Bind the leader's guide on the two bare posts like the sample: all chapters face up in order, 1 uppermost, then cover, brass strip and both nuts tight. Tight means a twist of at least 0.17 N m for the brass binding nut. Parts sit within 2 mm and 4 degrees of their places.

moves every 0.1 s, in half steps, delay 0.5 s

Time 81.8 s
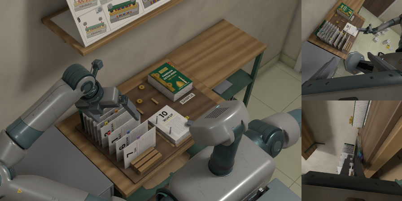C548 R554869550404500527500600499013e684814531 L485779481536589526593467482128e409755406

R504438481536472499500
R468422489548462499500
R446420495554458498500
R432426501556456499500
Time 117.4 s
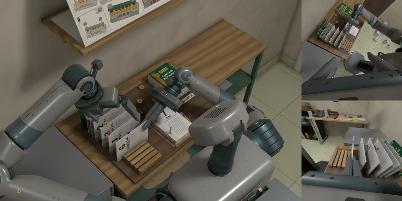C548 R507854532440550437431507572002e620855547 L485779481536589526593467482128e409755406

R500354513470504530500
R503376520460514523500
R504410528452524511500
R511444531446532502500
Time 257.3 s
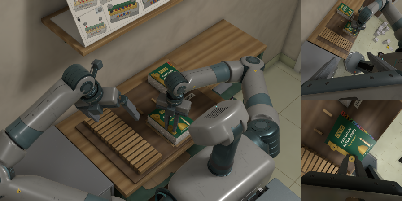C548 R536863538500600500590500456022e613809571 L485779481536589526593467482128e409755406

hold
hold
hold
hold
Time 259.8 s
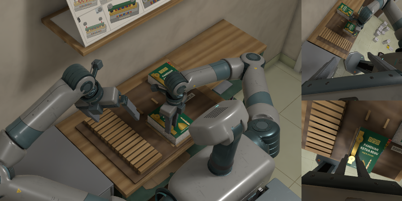C548 R536863538500600500547500588032e613805572 L485779481536589526593467482128e409755406

R501498498500356500500
R501498498500356500500
R501500498500356500500
R501498498500356500500
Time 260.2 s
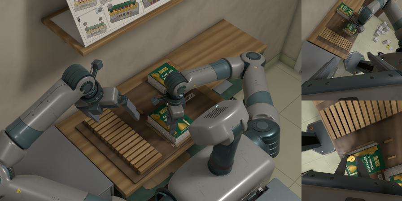C548 R536863538500600500466500594032e613804572 L485779481536589526593467482128e409755406

R501498498500356500500e499490502
R501498498500358500500
R501498498500358500500
R501498498500358500500e494486501
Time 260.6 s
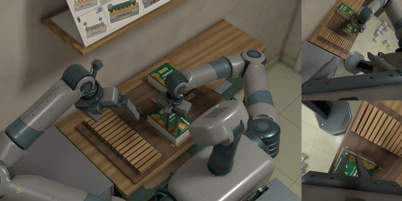C548 R536863538500600500407500538032e613801573 L485779481536589526593467482128e409755406

R501498498501356498500
R501498498501356498500
R501498498500380500500
R500498497500426500500
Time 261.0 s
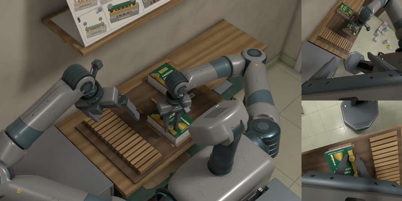C548 R536863538500600500410500457032e613800573 L485779481536589526593467482128e409755406

hold
hold
R501498498500498500468
hold
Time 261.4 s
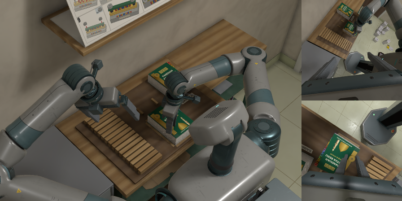C548 R536863538500600500471500404032e613798573 L485779481536589526593467482128e409755406

hold
hold
R501498498500526500500
R501498498500570500500
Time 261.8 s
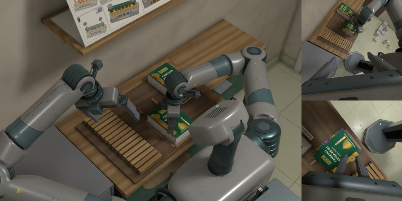C548 R536863538500600500493500400032e613798573 L485779481536589526593467482128e409755406

R501498498502612501500e500504500
R501498498502634501500
R501498498500640500500
R501498498500642500500
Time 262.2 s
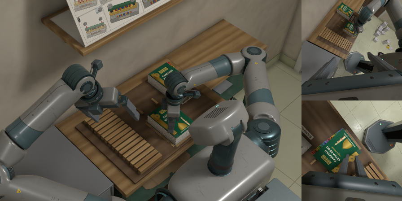C548 R536863538500600500493500400023e613798573 L485779481536589526593467482128e409755406

R501498498500644500500
R502498497500644500500e500508500
R502498497500644500500
R501498498500644500500
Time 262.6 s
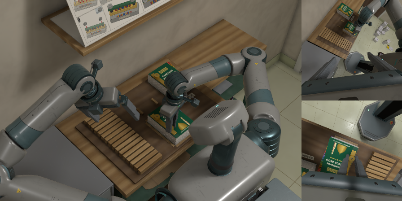C548 R536863538500600500437500422023e613798573 L485779481536589526593467482128e409755406

R501498498500644500500
R501498498502644501500
R501498498502644501500e498508499
R501498498502644501500
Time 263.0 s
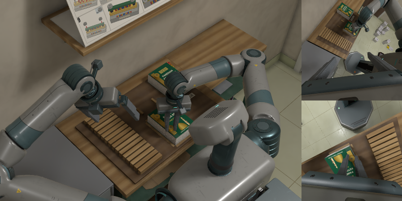C548 R536863538500600500400500494022e613801573 L485779481536589526593467482128e409755406

R501498498502644501500
R501498498502642501500
R501498498502642501500
R501498498502644501500e498508499
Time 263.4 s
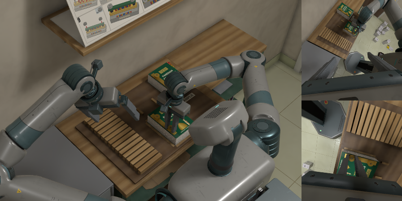C548 R536863538500600500429500570022e613802572 L485779481536589526593467482128e409755406

R501498498502644501500
R501498498500644500500
R501498498500644500500
R501498498500644500500
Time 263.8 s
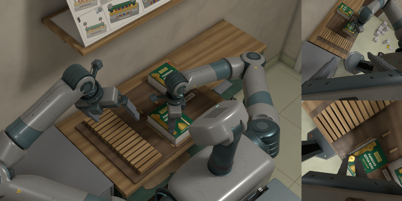C548 R536863538500600500504500600022e613804572 L485779481536589526593467482128e409755406

R501498498500644500500e497508498
R501498498500644500500
R501496498500644500500
R501496498500644500500
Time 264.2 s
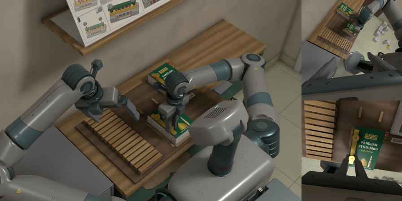C548 R536863538500600500577500564022e613806572 L485779481536589526593467482128e409755406

R501496498500618500500
R501496498500574500500
hold
hold
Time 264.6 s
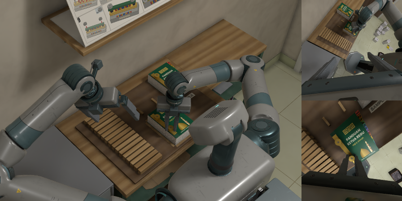C548 R536863538500600500599500485022e613808571 L485779481536589526593467482128e409755406

hold
hold
R501496498500500500510
hold
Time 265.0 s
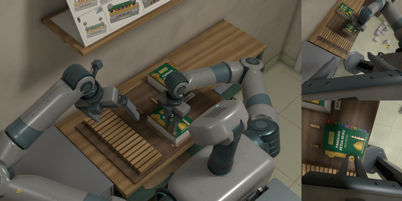C548 R536863538500600500572500431022e613810571 L485779481536589526593467482128e409755406

R501498498
hold
R501500498500492500500
R501500498500454500500
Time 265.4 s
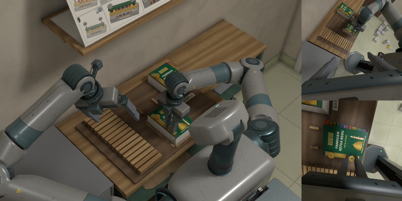C548 R536863538500600500571500429025e613810571 L485779481536589526593467482128e409755406

R501498498500410500500e498486503
R501498498500376500500
R501498498500362500500
R501498498500356500500
R500498497500356500500
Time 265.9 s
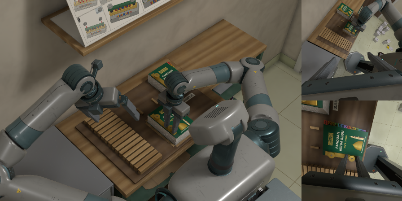C548 R536863538500600500571500430032e613810571 L485779481536589526593467482128e409755406

R500498497500356500500e499484504
R501498498500356500500
R501498498500356500500
R502498497500356500500
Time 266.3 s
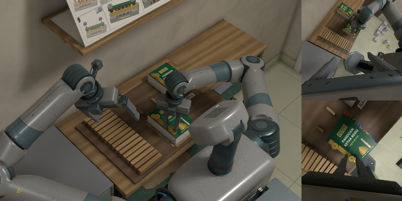C548 R536863538500600500598500483032e613808571 L485779481536589526593467482128e409755406

R501498498500358500500
R501498498500358500500
R501498498500356500500e500486503
R501498498500356500500
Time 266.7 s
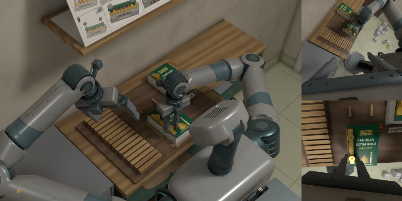C548 R536863538500600500579500562032e612806572 L485779481536589526593467482128e409755406

R501498498500356500500
R501498498500356500500
R501498498500356500500
R501498498500356500500
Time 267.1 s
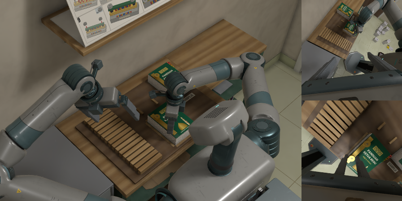C548 R536863538500600500507500600032e613804572 L485779481536589526593467482128e409755406

R501498498500358500500e499486502
R501498498500358500500
R501498498501356498500
R501498498501356498500
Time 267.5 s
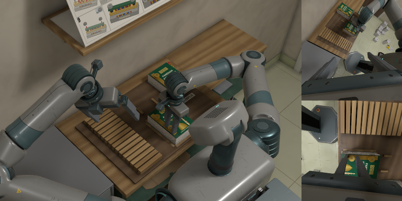C548 R536863538500600500431500572032e613802572 L485779481536589526593467482128e409755406

R501498498501356498500
R501498498498356499500e499490502
R501498498498356499500
R501498498500364500500
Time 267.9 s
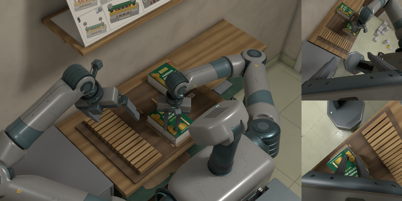C548 R536863538500600500400500497032e613800573 L485779481536589526593467482128e409755406

R501498498500404500500
R500498497500448500500
hold
R500498497500496500468
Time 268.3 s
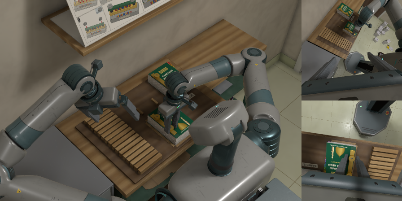C548 R536863538500600500435500424032e613799573 L485779481536589526593467482128e409755406

R501498498
hold
hold
R501498498502508501500
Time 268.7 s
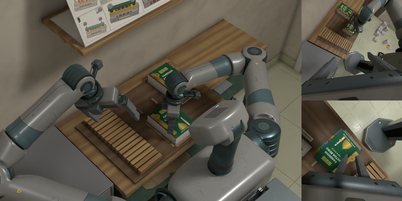C548 R536863538500600500492500400032e613798573 L485779481536589526593467482128e409755406

R501498498502546501500
R501498498502592501500e496502499
R501498498500626500500
R501498498500638500500
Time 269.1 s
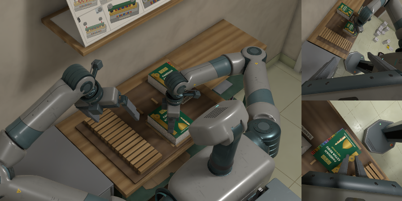C548 R536863538500600500494500400022e613798573 L485779481536589526593467482128e409755406

R501498498500642500500
R501498498500644500500e498508499
R502498497500644500500
R502498497500644500500
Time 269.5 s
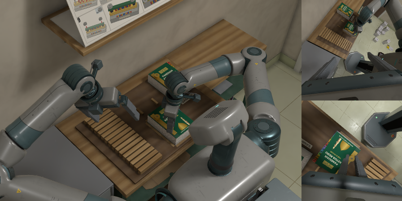C548 R536863538500600500463500407022e613798573 L485779481536589526593467482128e409755406

R502498497500644500500
R501498498500644500500e500508500
R501498498500644500500
R501498498500644500500
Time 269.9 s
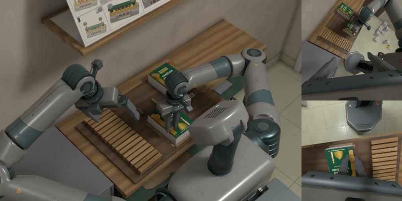C548 R536863538500600500407500464022e613800573 L485779481536589526593467482128e409755406

R501498498500644500500
R500498497500644500500
R500498497500644500500e496508499
R500498497500644500500
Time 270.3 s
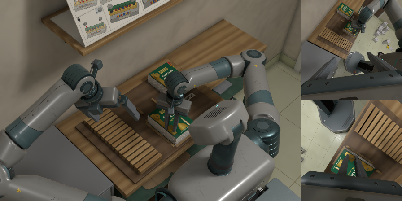C548 R536863538500600500411500545022e613801573 L485779481536589526593467482128e409755406

R501498498500644500500
R501498498500644500500
R501498498500644500500
R501498498500644500500e497510498
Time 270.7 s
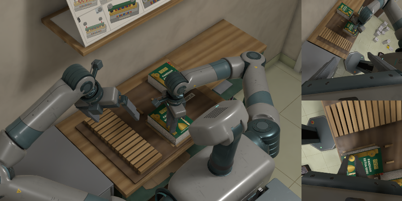C548 R536863538500600500473500596022e613803572 L485779481536589526593467482128e409755406

R501498498500644500500
R501498498500644500500
R501498498500644500500
R501498498500644500500e497510498
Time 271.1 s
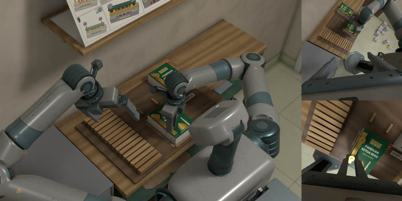C548 R536863538500600500545500589022e613805572 L485779481536589526593467482128e409755406

R501496498500644500500
R501496498500636500500
R501496498500598500500
hold
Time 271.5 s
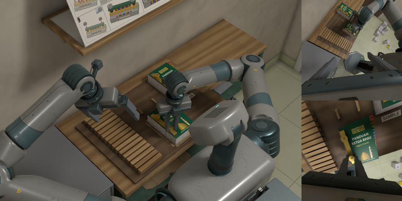C548 R536863538500600500596500527022e613807572 L485779481536589526593467482128e409755406

hold
hold
hold
R501496498500500500510
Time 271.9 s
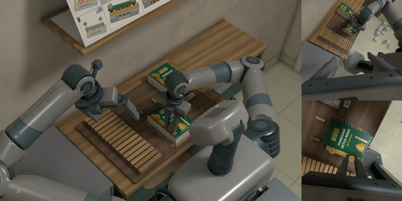C548 R536863538500600500580500440022e613809571 L485779481536589526593467482128e409755406

hold
R501498498
hold
R501500498500494500500
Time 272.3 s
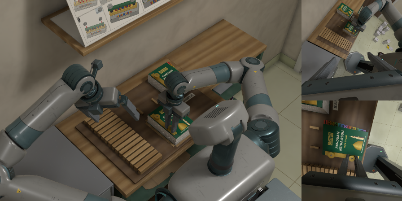C548 R536863538500600500571500429022e613810571 L485779481536589526593467482128e409755406

R501498498500458500500
R501498498500416500500
R501498498502382501500e496484502
R501498498502370501500
R501498498500366500500
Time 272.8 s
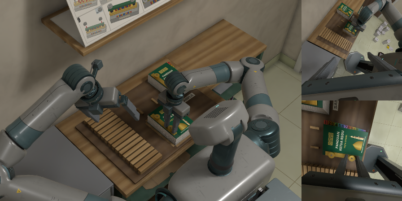C548 R536863538500600500571500429032e613810571 L485779481536589526593467482128e409755406

R500498497500366500500
R501498498500364500500
R501498498500364500500
R501498498500364500500e500488503
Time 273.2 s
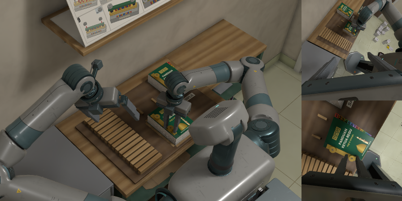C548 R536863538500600500592500461032e613809571 L485779481536589526593467482128e409755406

R501498498500366500500
R501498498500366500500
R502498497500366500500
R501498498500366500500e500488503
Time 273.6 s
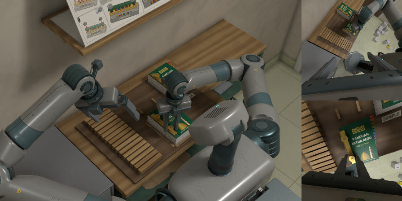C548 R536863538500600500593500537032e613807572 L485779481536589526593467482128e409755406

R501498498500366500500
R501498498500366500500
R501498498500364500500
R501498498500364500500
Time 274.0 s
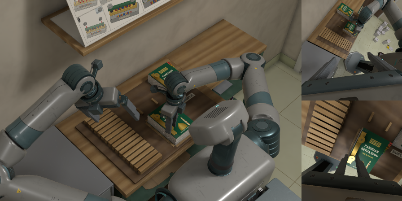C548 R536863538500600500539500592032e613805572 L485779481536589526593467482128e409755406

R501498498500364500500e500486503
R500498497500366500500
R501498498500374500500
R501498498500410500500
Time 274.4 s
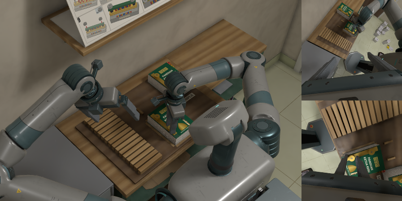C548 R536863538500600500463500593032e613803572 L485779481536589526593467482128e409755406

R501498498500450500500
hold
R500498497500496500468
hold
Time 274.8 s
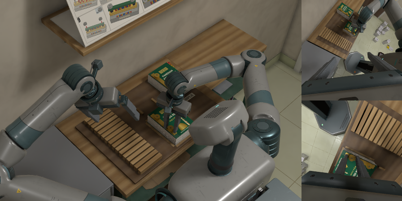C548 R536863538500600500408500539032e613801573 L485779481536589526593467482128e409755406

hold
hold
R501498498500508500500
R501498498500544500500
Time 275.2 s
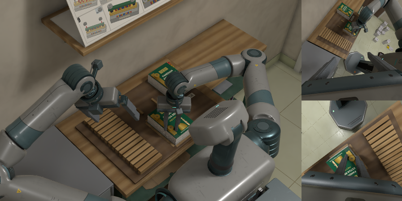C548 R536863538500600500400500501032e613800573 L485779481536589526593467482128e409755406

R501498498500586500500
R501498498500618500500e500506500
R501498498500630500500
R501498498500634500500
R500498497500636500500
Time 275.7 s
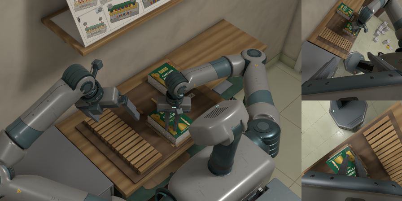C548 R536863538500600500400500500022e613800573 L485779481536589526593467482128e409755406

R500498497500636500500
R500498497500636500500e500510500
R500498497500634500500
R501498498500636500500
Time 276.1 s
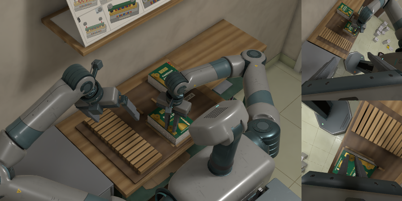C548 R536863538500600500416500554022e613801573 L485779481536589526593467482128e409755406

R501498498500636500500
R501498498500636500500e498508499
R501498498500634500500
R501498498500634500500
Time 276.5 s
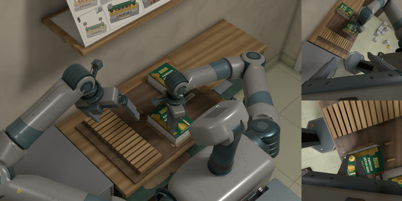C548 R536863538500600500479500598022e613804572 L485779481536589526593467482128e409755406

R501498498502636501500
R501498498502630501500
R501498498500594500500
R501498498500552500500
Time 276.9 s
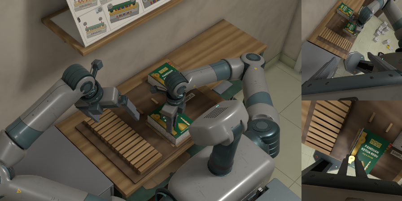C548 R536863538500600500555500584022e613805572 L485779481536589526593467482128e409755406

hold
hold
hold
hold
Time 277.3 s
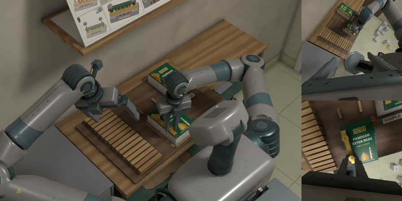C548 R536863538500600500597500522024e613807572 L485779481536589526593467482128e409755406

hold
hold
R501500498
hold
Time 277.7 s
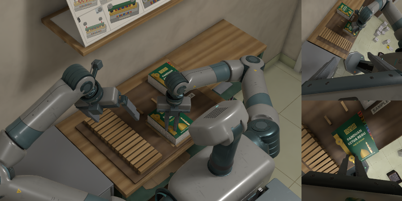C548 R536863538500600500600500501023e613808571 L485779481536589526593467482128e409755406

hold
R501502498500502500511
hold
R501500498
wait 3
R501488498
R501472498
R505442496500492500540e492464507
